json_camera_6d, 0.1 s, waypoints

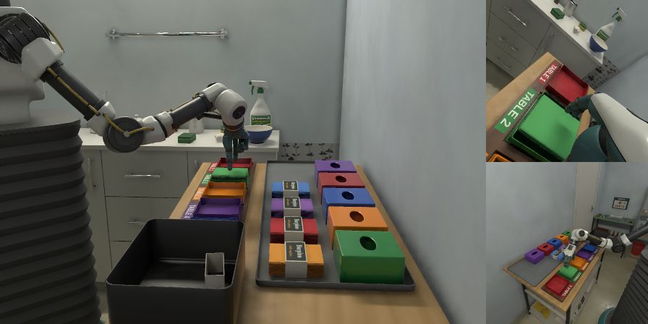R -37 -1 1462, 1 96 27, 7 -27 96, 91, tips 15 -7 125, 24 99 126, 7 100 125, -10 40 66, -22 39 60. Base. Camera 486, -1 -96 -28
{"arm": {"position": [-0.037, -0.001, 1.462], "rotation": [-0.997, -0.007, 0.073, 0.072, -0.272, 0.960], "gripper": 0.091, "thumb": [0.015, -0.007, 0.125], "index": [0.024, 0.099, 0.126], "middle": [0.007, 0.100, 0.125], "ring": [-0.010, 0.040, 0.066], "little": [-0.022, 0.039, 0.060]}, "base": [0.000, 0.000, 0.000]}

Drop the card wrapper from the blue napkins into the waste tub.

{"arm": {"position": [-0.029, 0.004, 1.458], "rotation": [-0.997, -0.011, 0.073, 0.073, -0.273, 0.959], "gripper": 0.091, "thumb": [0.015, -0.006, 0.125], "index": [0.024, 0.099, 0.126], "middle": [0.007, 0.100, 0.125], "ring": [-0.010, 0.040, 0.066], "little": [-0.021, 0.039, 0.059]}, "base": [0.030, -0.094, 0.002]}
